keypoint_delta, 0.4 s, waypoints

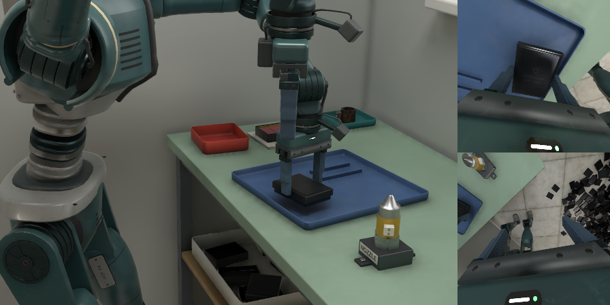R 88 342 1051, 0 100 0, -7 0 -100, 110. L 156 613 1442, 0 100 1, -80 1 -60, 75. Base. Camera 1514, 0 35 94, 100 -1 0

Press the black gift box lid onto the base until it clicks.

R500500500 L508514488503500503497500497 B500500500
